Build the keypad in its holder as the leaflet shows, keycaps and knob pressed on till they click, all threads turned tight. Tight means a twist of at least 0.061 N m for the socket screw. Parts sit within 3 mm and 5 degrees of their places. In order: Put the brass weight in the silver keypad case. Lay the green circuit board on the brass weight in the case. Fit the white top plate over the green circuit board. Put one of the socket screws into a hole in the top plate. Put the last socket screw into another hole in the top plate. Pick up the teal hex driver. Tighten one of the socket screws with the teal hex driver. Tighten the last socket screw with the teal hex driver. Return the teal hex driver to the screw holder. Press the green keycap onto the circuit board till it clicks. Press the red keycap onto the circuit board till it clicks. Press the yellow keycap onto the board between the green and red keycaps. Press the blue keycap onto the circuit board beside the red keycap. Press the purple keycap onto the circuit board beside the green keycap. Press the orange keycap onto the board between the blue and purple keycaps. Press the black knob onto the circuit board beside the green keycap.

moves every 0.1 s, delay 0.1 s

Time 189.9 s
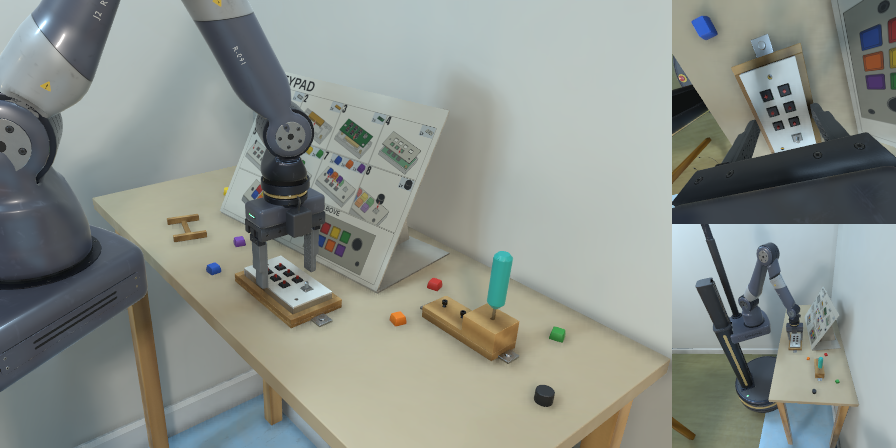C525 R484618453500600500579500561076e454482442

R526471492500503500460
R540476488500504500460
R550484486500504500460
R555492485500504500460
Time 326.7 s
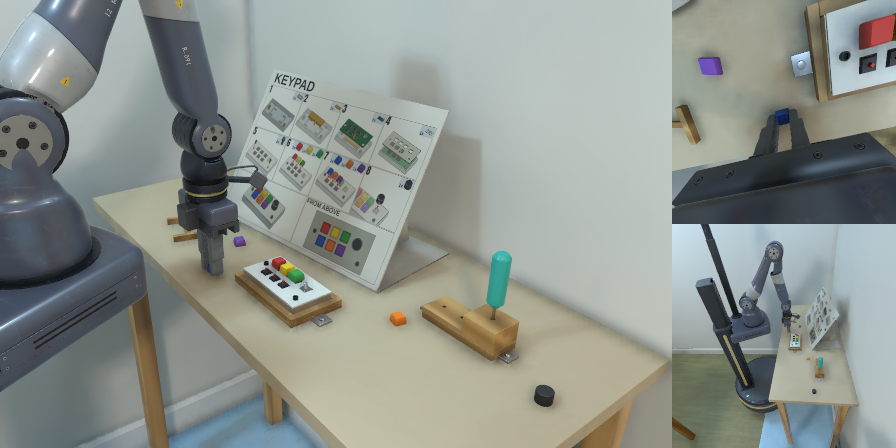C525 R452625469500600500564500423018e444483462

R515469492
R524467488500501500500
R530471484500502500500
R535483482500502500500
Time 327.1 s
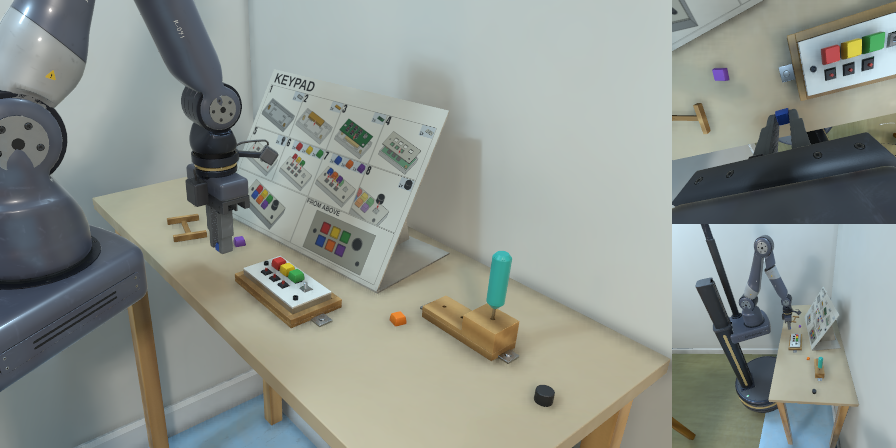C525 R458613466500600501564500423018e436474450

R535496481499502500500
R528510484
R519519489500501499500
R510519494
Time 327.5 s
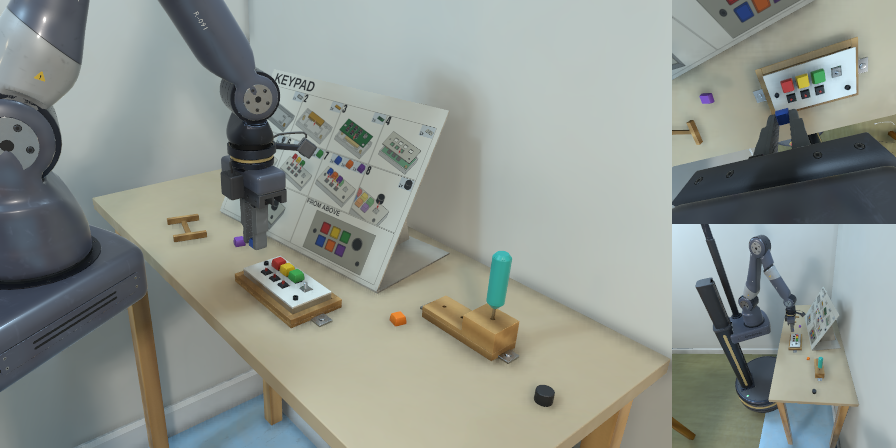C525 R472610459500600500562500421018e440474443

R503512498
R500506499
R499502499
hold
